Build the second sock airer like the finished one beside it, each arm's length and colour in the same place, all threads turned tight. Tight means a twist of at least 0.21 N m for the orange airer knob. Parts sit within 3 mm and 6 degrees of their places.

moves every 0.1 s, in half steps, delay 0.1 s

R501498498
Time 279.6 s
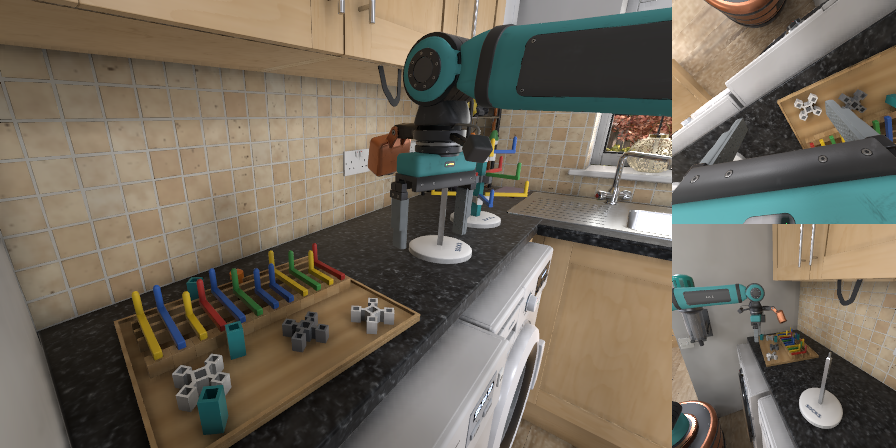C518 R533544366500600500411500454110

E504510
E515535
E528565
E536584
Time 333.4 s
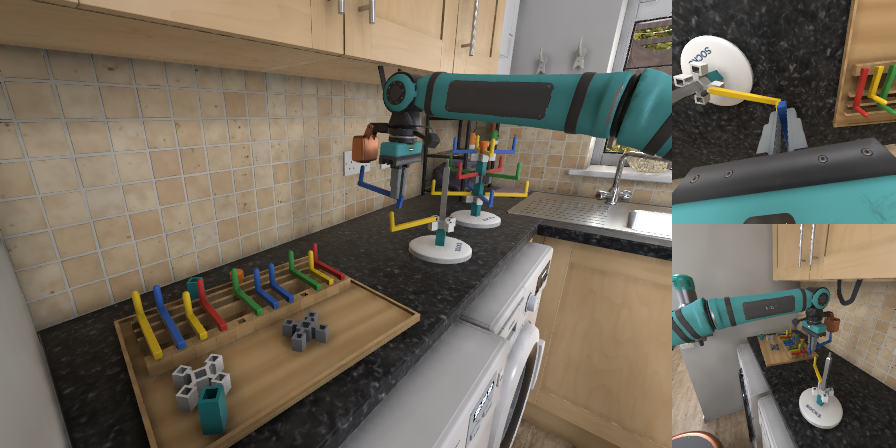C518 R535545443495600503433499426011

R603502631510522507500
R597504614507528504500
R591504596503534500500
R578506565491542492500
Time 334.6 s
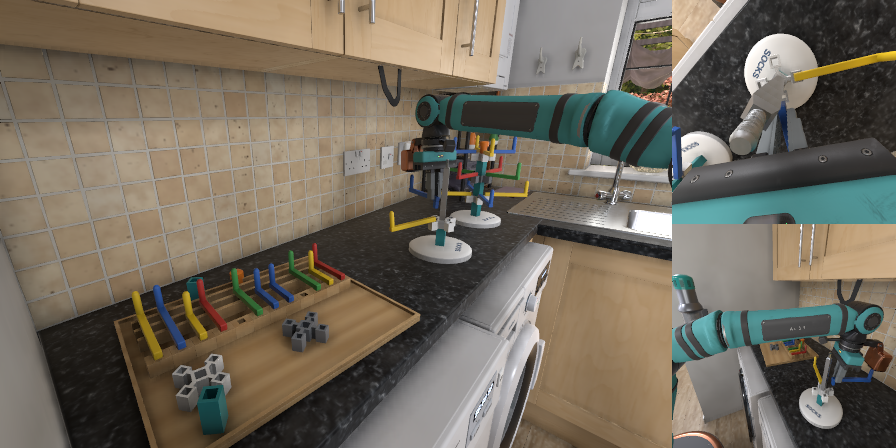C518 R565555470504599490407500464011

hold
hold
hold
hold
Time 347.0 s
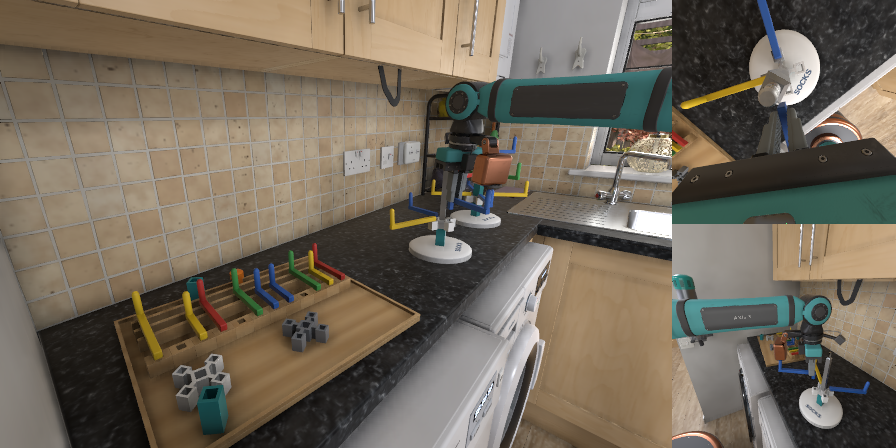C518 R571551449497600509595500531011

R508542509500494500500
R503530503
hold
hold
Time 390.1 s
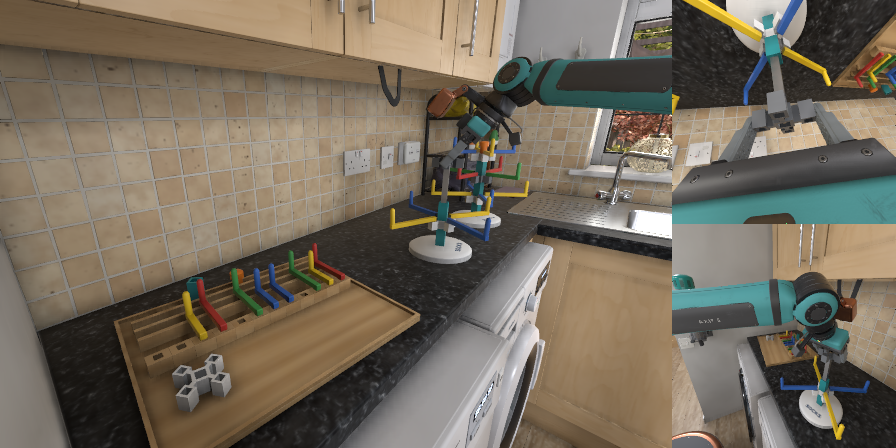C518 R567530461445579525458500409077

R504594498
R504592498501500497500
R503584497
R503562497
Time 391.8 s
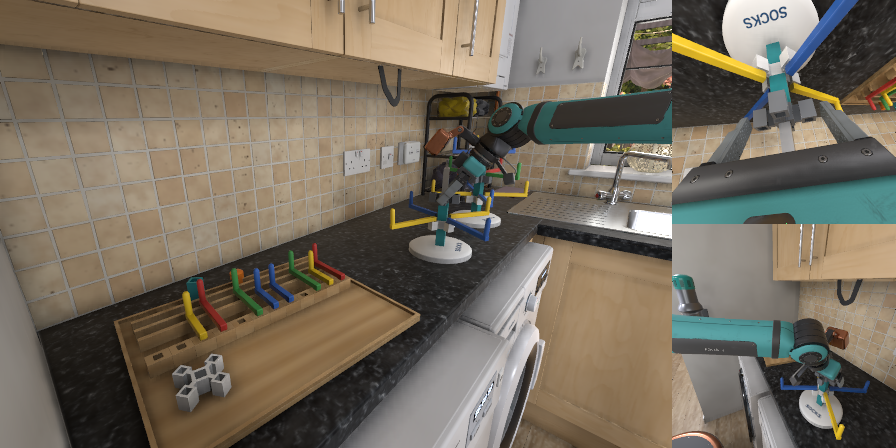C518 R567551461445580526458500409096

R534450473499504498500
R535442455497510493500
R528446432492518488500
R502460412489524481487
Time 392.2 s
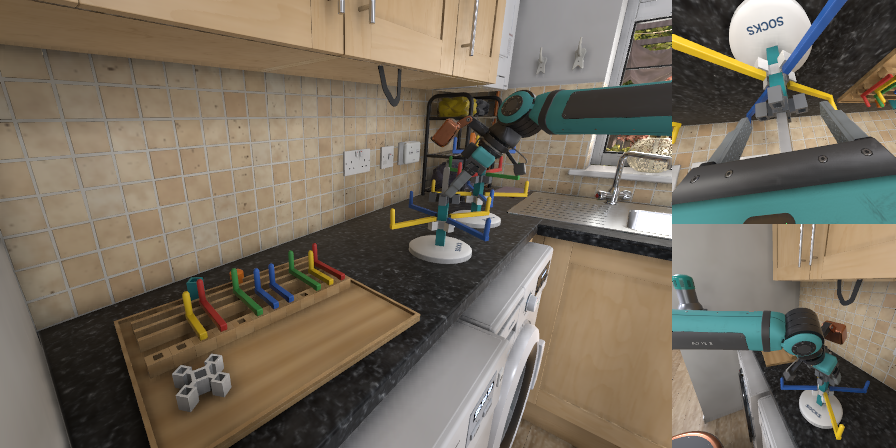C518 R572545457447581526456500410096

R470478396486528478500
R431496392484528475478
R399510395483524475500
R375522401483520475485
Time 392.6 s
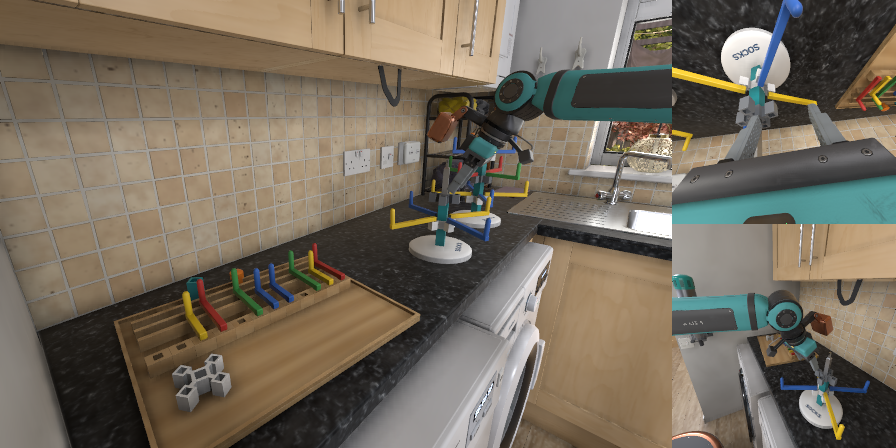C518 R567541442461588526443500418065

R360528410484518477500
R352532416484516479485
R348534421482514481500
R347536425483512483487
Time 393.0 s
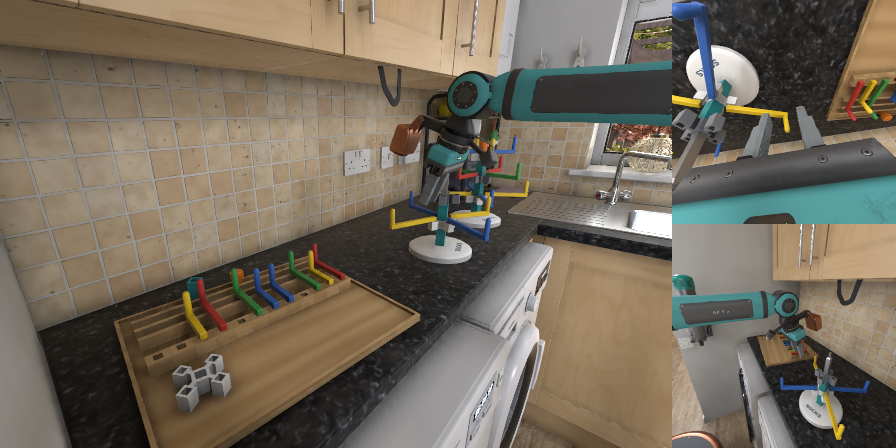C518 R545546428475594522435501424035

R347538426483512483500
R345540429483510483500
R346542430482510484500
R346546431482510484500
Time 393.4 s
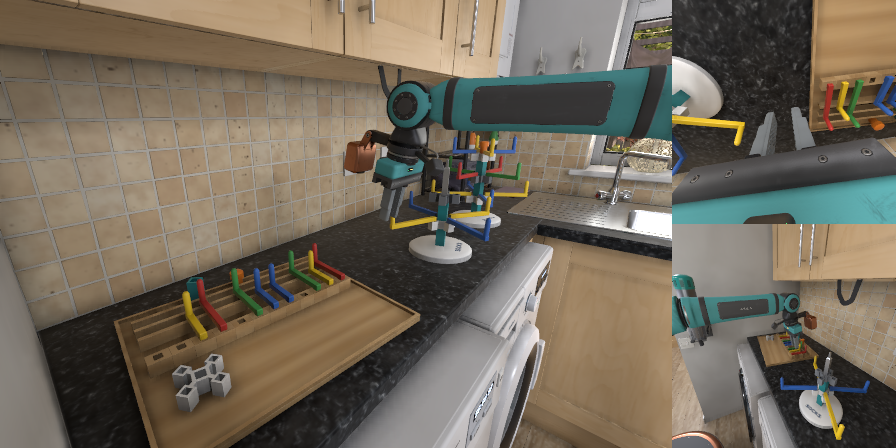C518 R521552417486598514431500428022

R350550432482510484500
R354554434483510486500
R363560437484510488500
R382568447486510489500
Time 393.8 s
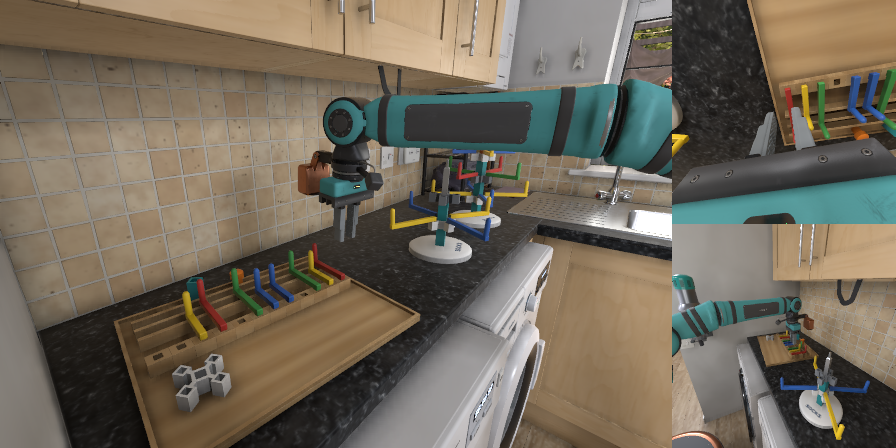C518 R497560407495600506427500432022

R411576458488508492500
R442580472
R471578485
R489568491
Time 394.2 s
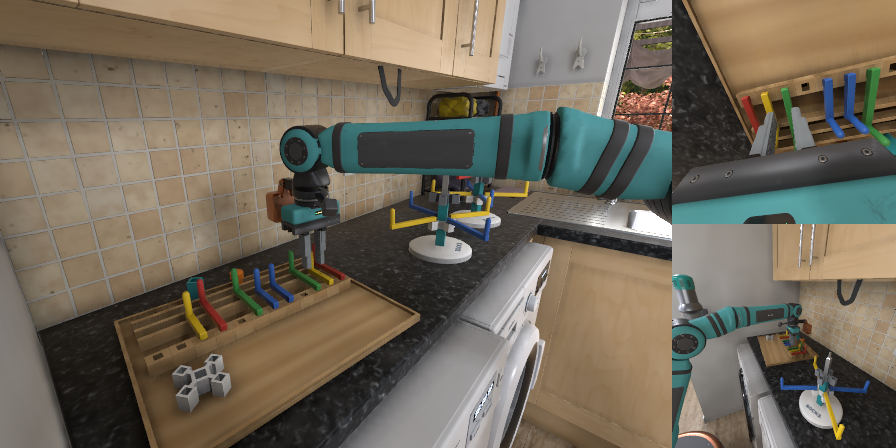C518 R483572400500600500424500435022

R498552496
R501534498500500500500
hold
hold
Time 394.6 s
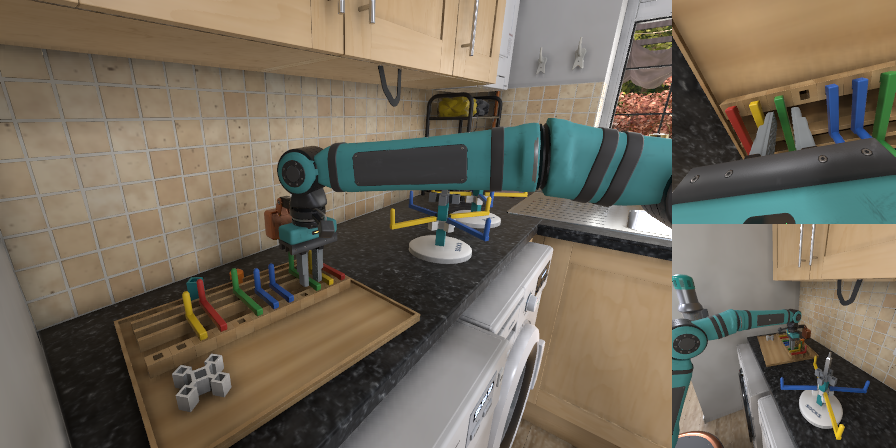C518 R482581400500600500424500435022

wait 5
R504496501
hold
hold
hold
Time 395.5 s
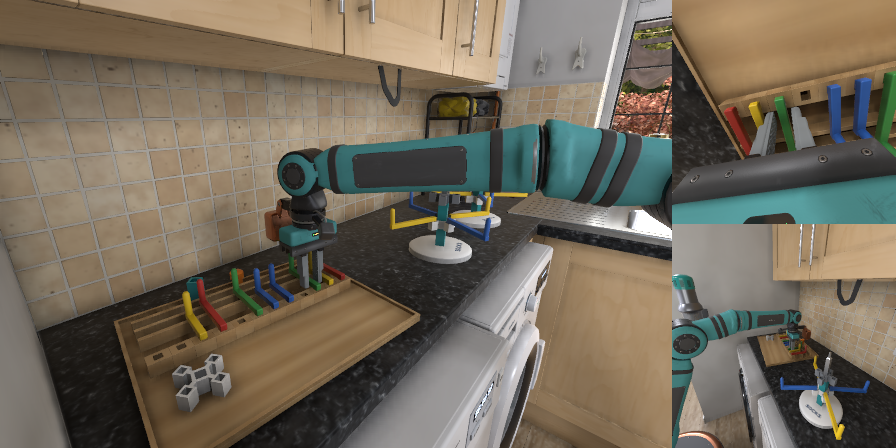C518 R482581400500600500424500435022

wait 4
R501496498500500500493
hold
hold
hold
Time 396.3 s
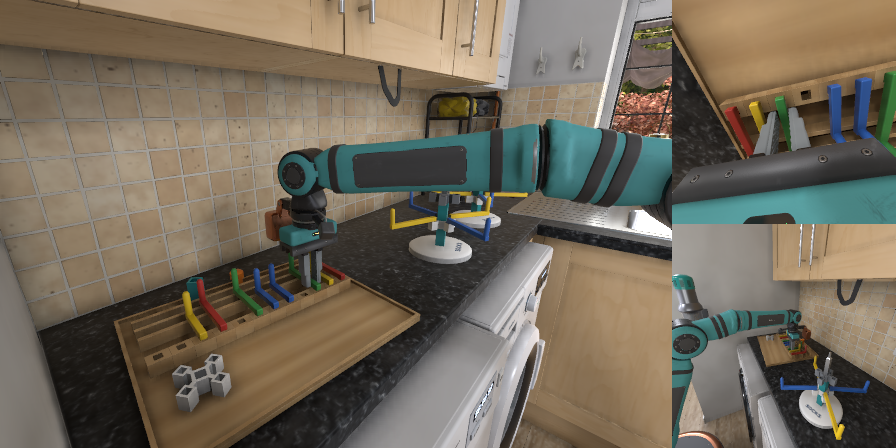C518 R482581400500600500424500435015

R503498497500500500485
hold
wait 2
R501490498
R503480500
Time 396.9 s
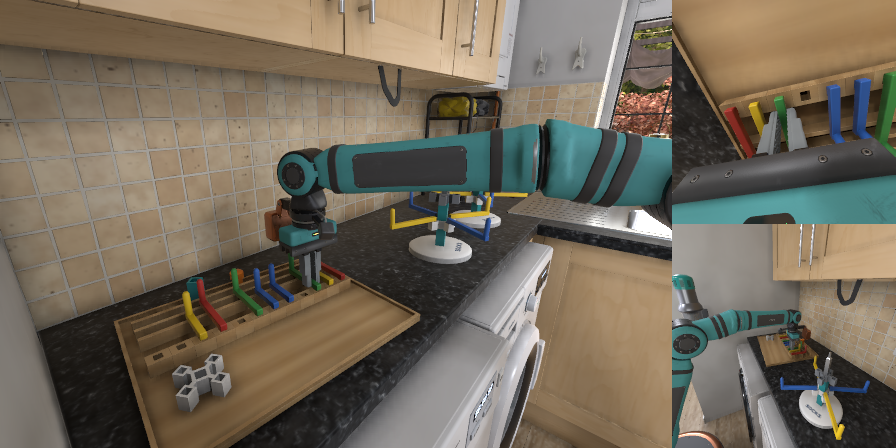C518 R482581400500600500424500435011

R503456500
R504430501
R513408506500498500500
R528394516502494501500
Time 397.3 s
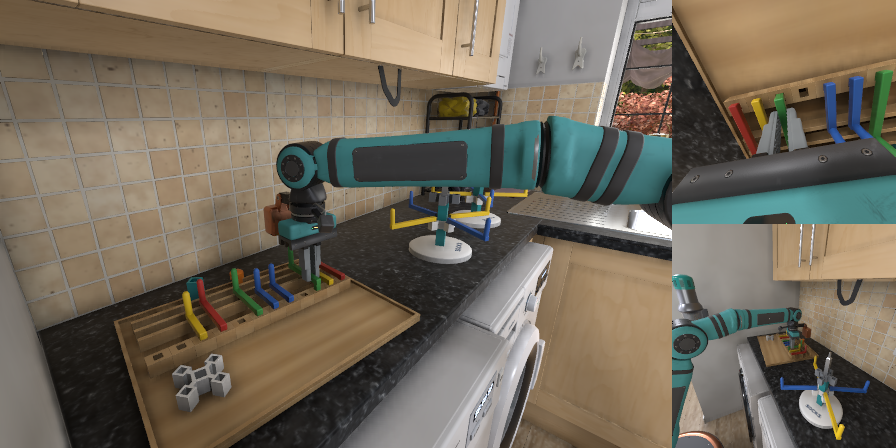C518 R482577400500600500424500435011

R555394534502488501500
R585402555502484501500
R611418574501482501500
R628434585501480501500
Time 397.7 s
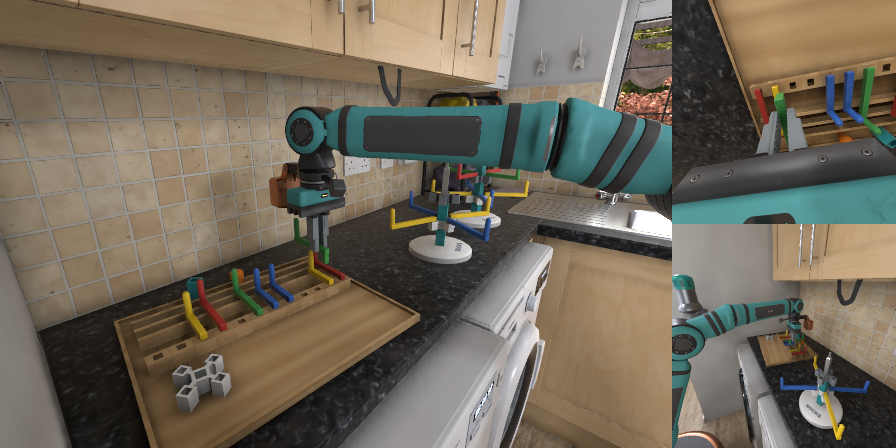C518 R488561404500600501427500431011

R639450593500480500500
R643458598500480500500
R645466601500480500500
R645470602502480499500
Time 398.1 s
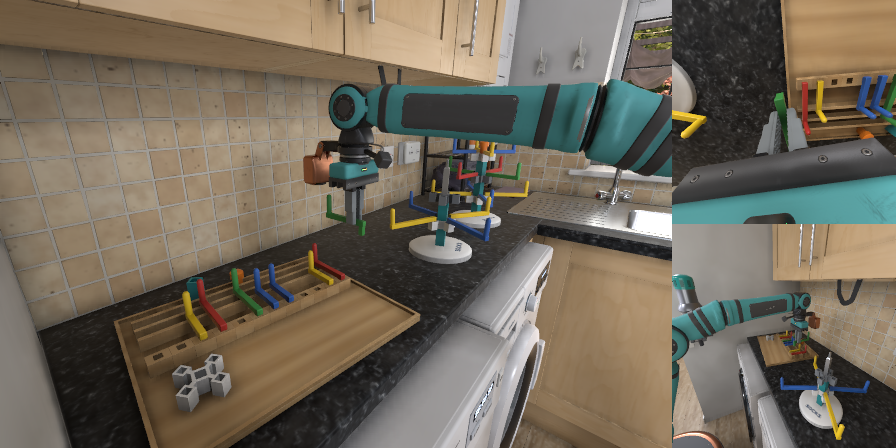C518 R508552418499600500435499424011

R644472605502480499500
R640472607502480499500
R634472613500482497500
R627470619501482497500
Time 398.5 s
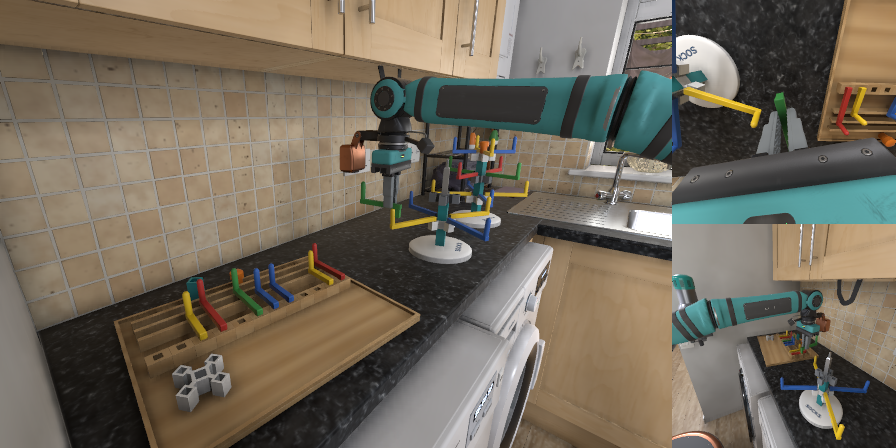C518 R530548434499600500444500417011

R615466619501482497500
R601464614499482498500
R582464601500484500500
R563468586500486500500
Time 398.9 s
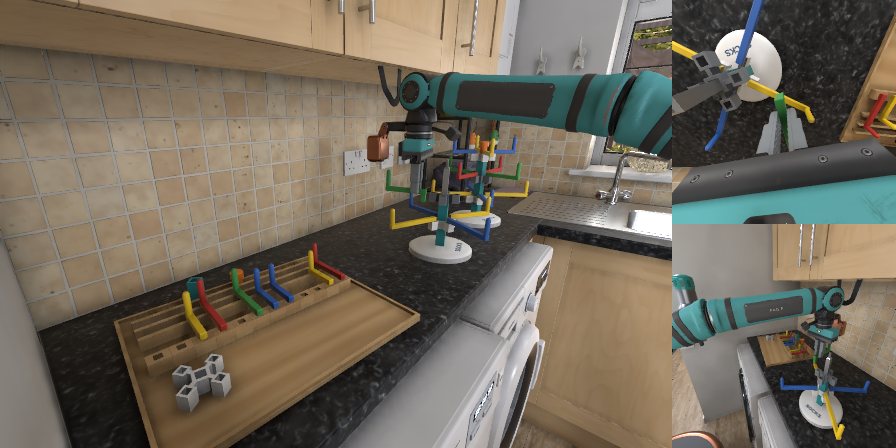C518 R548544452500600500452500412011

R545474565502490499500
R530484543
R516494524
R508498512
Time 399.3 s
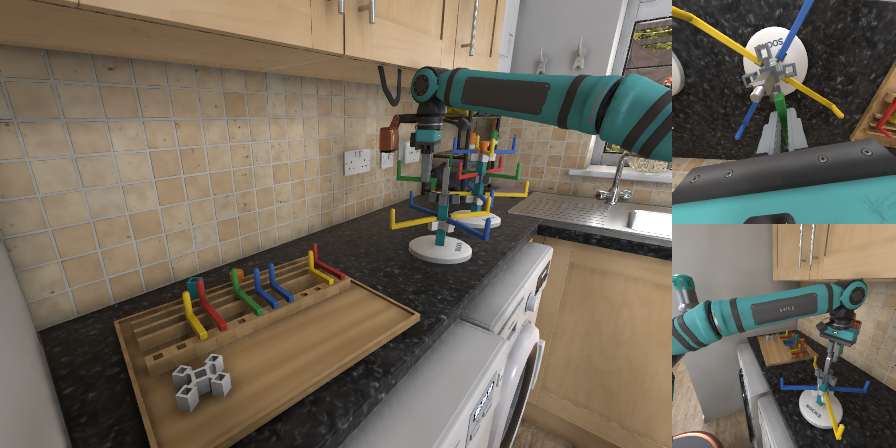C518 R557540464500600500458500409011

hold
hold
hold
hold
hold
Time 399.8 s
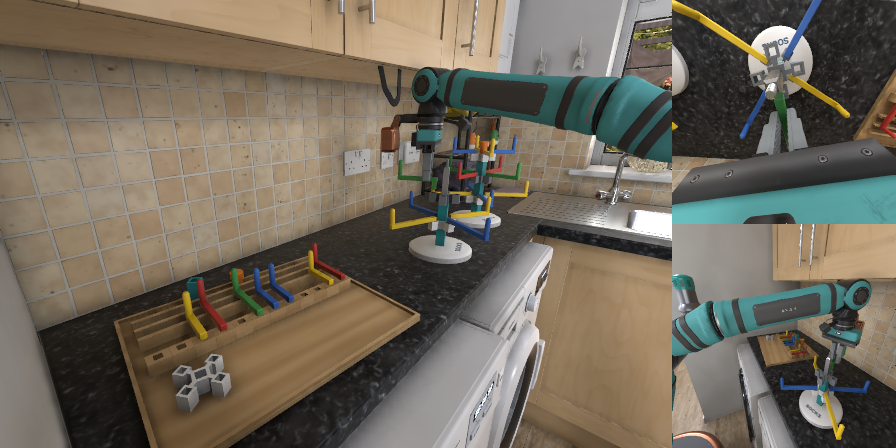C518 R557540466500600500458500409011

R501498497
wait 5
R500502496500498500500
R499510494
R497518495
R500524496
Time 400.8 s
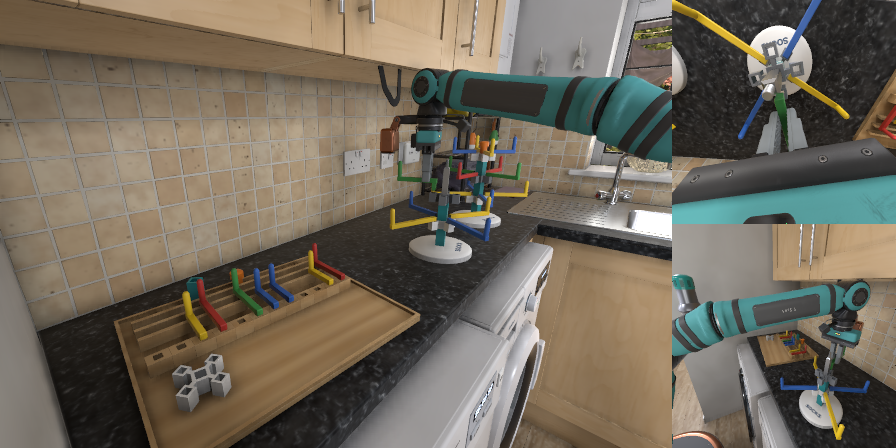C518 R557541466500600500459500409011

R501528497
R502528499
R502524499
R502518499
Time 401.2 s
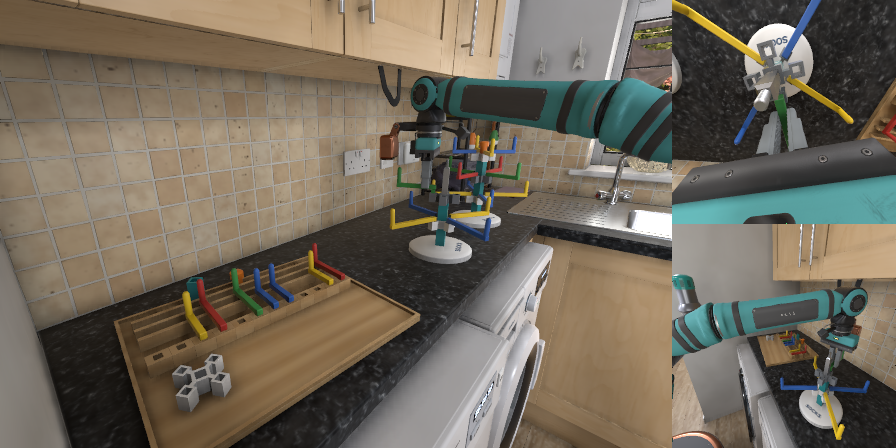C518 R557545465500600500459500409011

hold
hold
hold
hold
R502498499501500502511
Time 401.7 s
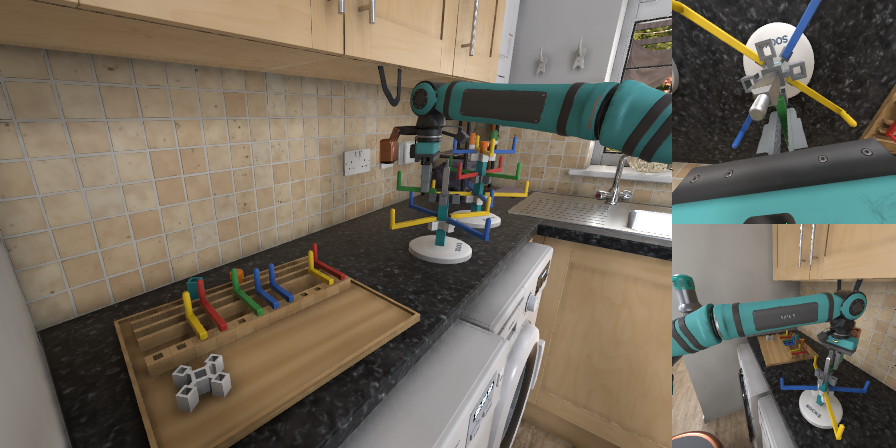C518 R557547465500600500459500409011

hold
hold
hold
R501492497
R501480497
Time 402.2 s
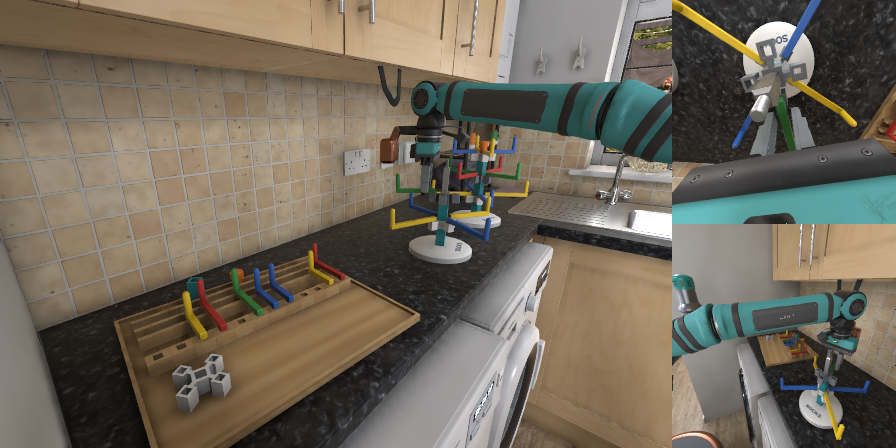C518 R557547465500600500459500409022

R501468493
R499458487499502498500
R495462469498506496500
R489476441497510493500
